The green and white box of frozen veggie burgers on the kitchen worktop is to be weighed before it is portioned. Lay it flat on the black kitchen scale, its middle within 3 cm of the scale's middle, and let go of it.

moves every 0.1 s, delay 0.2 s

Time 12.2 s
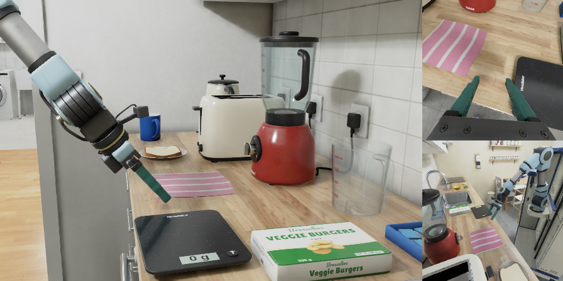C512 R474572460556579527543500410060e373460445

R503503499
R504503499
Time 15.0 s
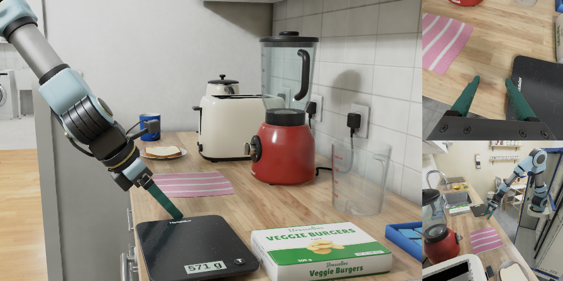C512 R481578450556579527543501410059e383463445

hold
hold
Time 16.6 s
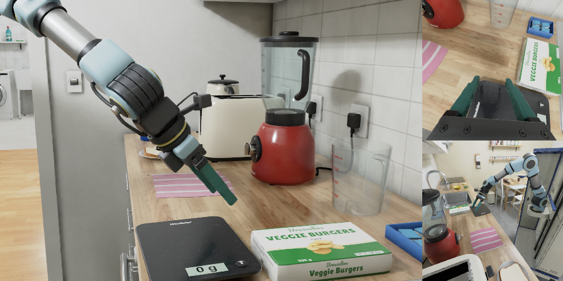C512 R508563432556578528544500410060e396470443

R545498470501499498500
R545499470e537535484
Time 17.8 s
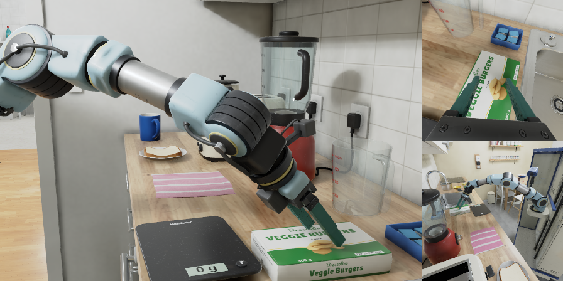C512 R545570407558575530546500411060e428503426

hold
R499501500
R499502500
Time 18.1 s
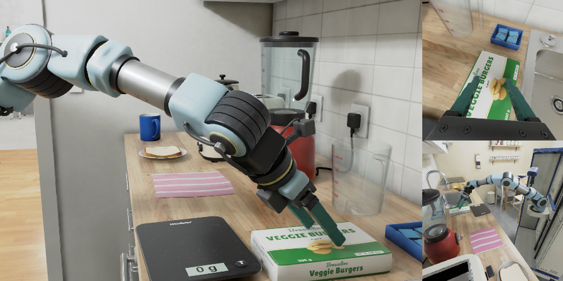C512 R545570407558575530546500411060e428503426

R499503500
R499502500
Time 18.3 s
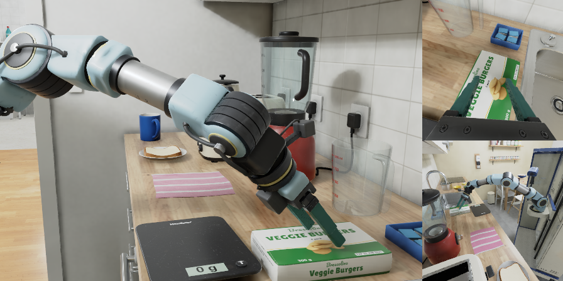C512 R545570407558575530546500411060e428503426

R499502500
R500502500
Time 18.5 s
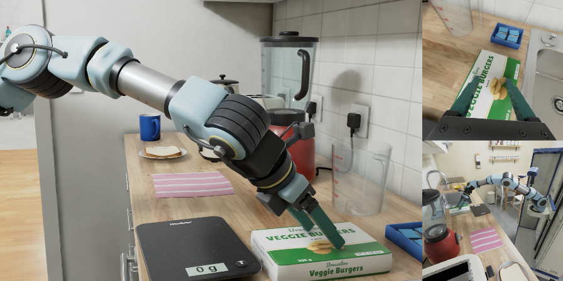C512 R545571407558575530546500411060e429503426

R500502500
R499503502
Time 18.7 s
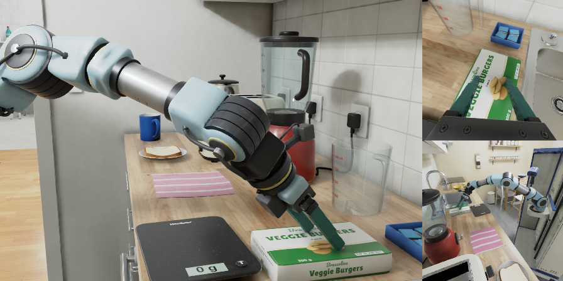C512 R545571407558575530546500411060e429503426

R498504509
R496504519500499501500
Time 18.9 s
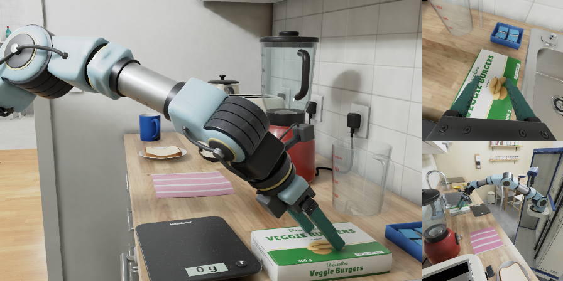C512 R545571407559575530546500411060e429503426

R494504532
R493505540
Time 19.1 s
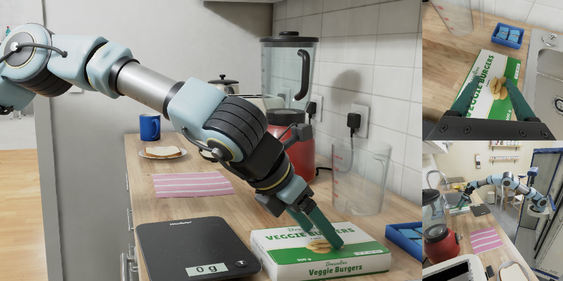C512 R545571409559575530546500411060e428502427

R491505545
R490505547
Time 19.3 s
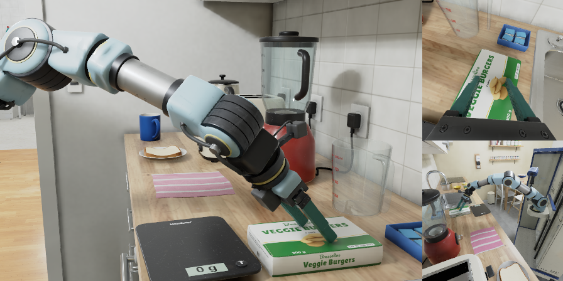C512 R543571416559575530546500411060e427500430

R489505549
R488506549499500502500
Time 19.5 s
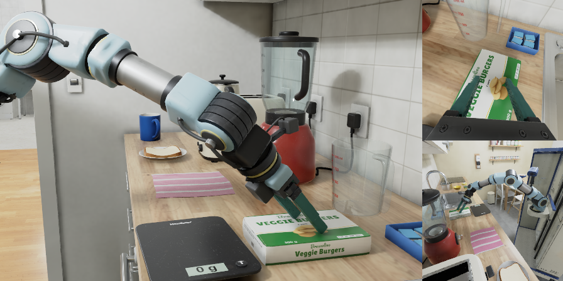C512 R542571425559575530546500411060e425497435

R488506549
R489506549
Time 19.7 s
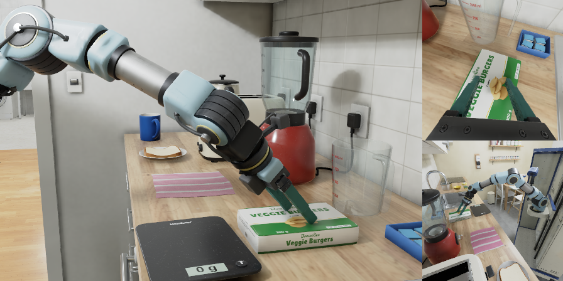C512 R540571435559575530546500411060e423494441

R489506548
R488506549500499502500
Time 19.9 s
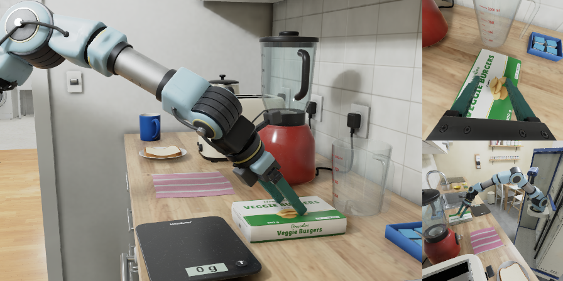C512 R538571444558576529545500411059e420491446

R488506546
R490506543
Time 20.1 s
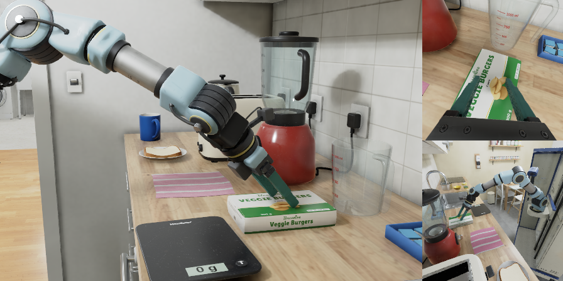C512 R536571454558576529545500411060e418490451

R492506533
R494506524
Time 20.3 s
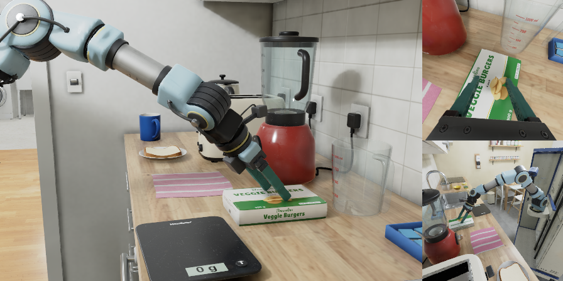C512 R534571463558576529546500411060e415488456

R496506513
hold
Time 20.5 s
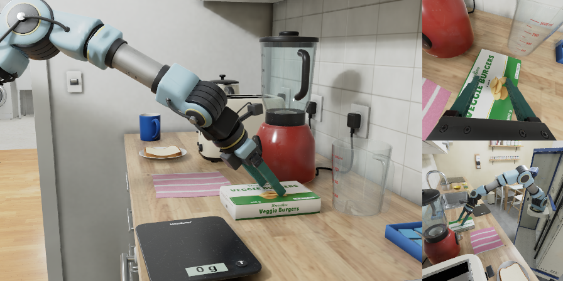C512 R533571469558576529546500411060e414488459

hold
R497506503
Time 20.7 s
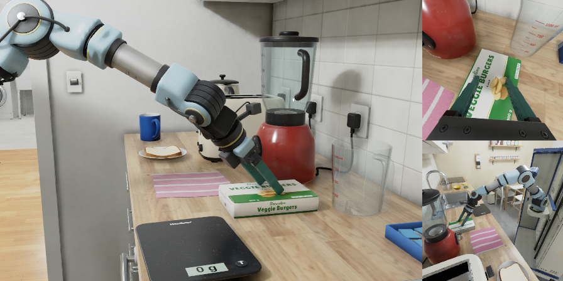C512 R532571471558576529546500411060e413488460

R490506501
R480506499499499502500
R469505495
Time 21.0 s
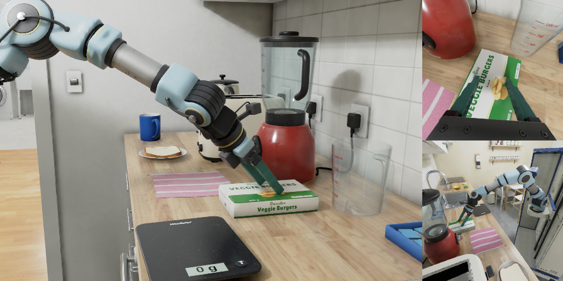C512 R532571471558576529546500411060e413488460

R461505492
R456505490499500502500
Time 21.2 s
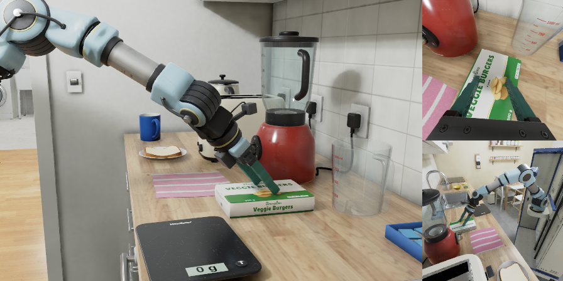C512 R529571471558576530546500411060e411485460

R453505489
R452505490
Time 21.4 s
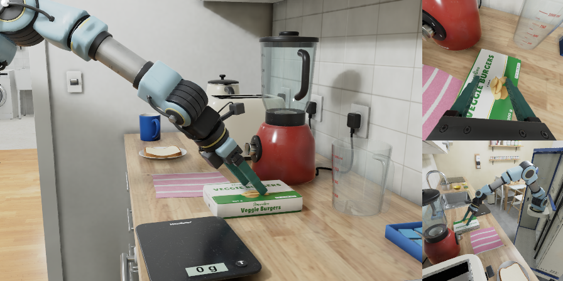C512 R521571469558576529546500411060e406480458

R452505489499499503500
R453505489
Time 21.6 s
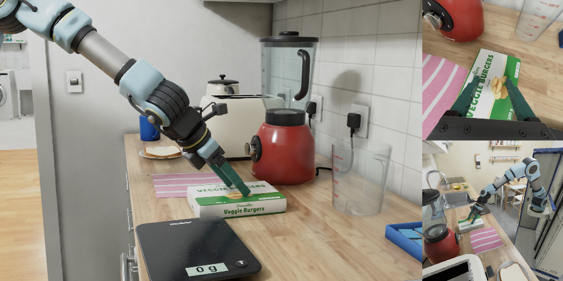C512 R512571467557577529546500411060e399474455

R453504489
R452504489499500502500
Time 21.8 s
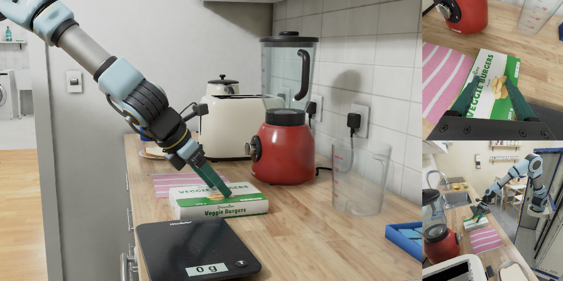C512 R502571465557577529546500411060e393470452

R452504489
R456504489499500502500
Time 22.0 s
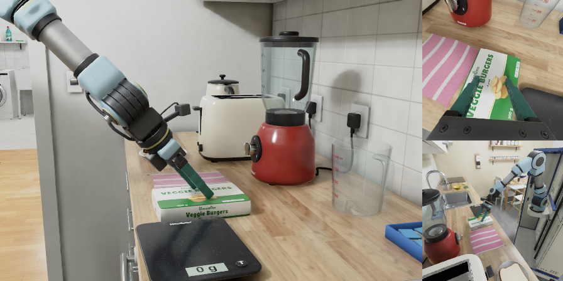C512 R493571463556577529546500411060e387466449

R460504490
R468504493499499502500
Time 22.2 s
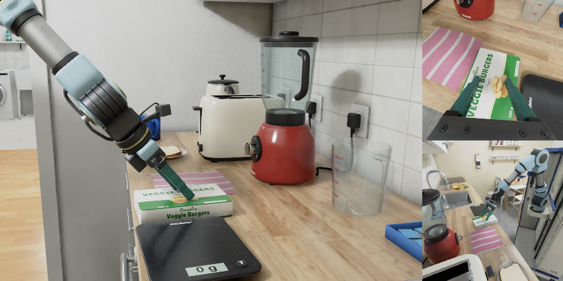C512 R483571461556578529546500411060e380462446

R477504495
R487504498
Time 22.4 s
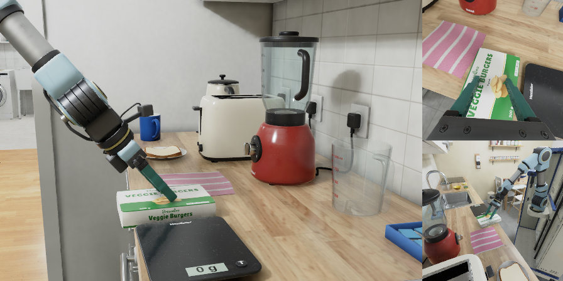C512 R475571459556578528546500411060e374460443

hold
R498504500
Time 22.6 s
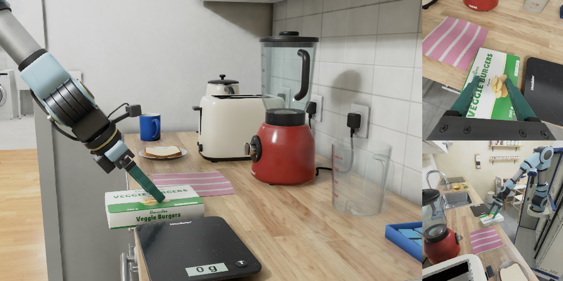C512 R470571458555579528546500411060e370458442

hold
R500499500501500500500
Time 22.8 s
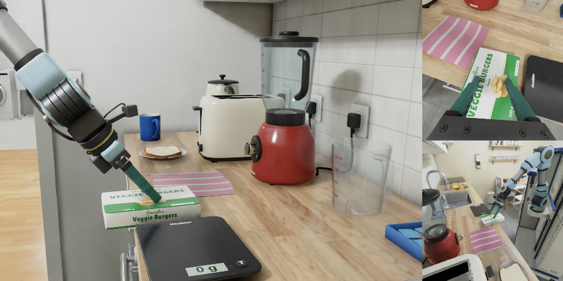C512 R469571457555579528546500411060e370458441

R498495500503501502500
R496491500506502503504
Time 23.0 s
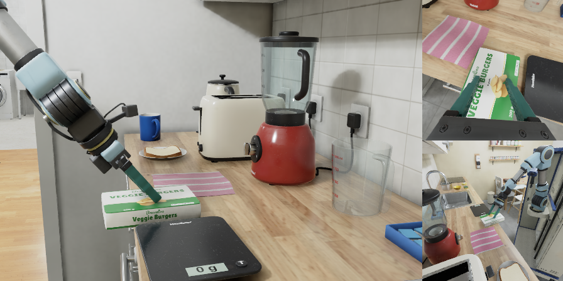C512 R469571457555579528546500411060e370458441

R494485498510502504500
R493482495513503504504
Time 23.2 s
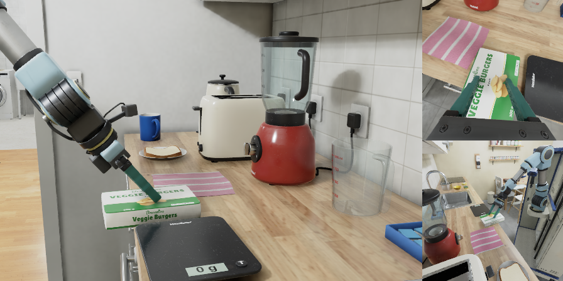C512 R469571457554578530546502411060e369458441

R490484492516504504500
R488488490517504504500
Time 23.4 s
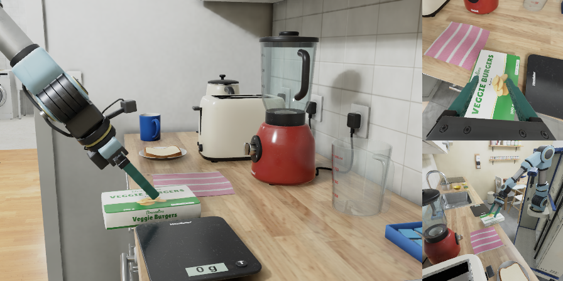C512 R467568457553578534544509411064e367457440

R487491486518504504500
R486493485518504505505
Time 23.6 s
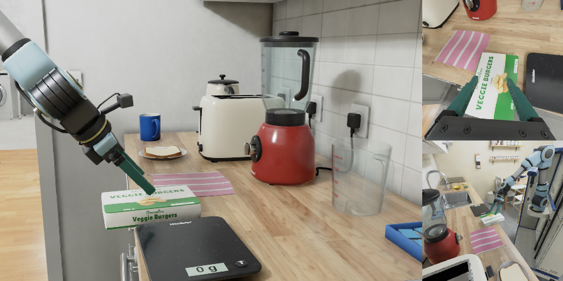C512 R465564456552575541541521411067e365457438

R486495484518504505500
R486495484518504504500
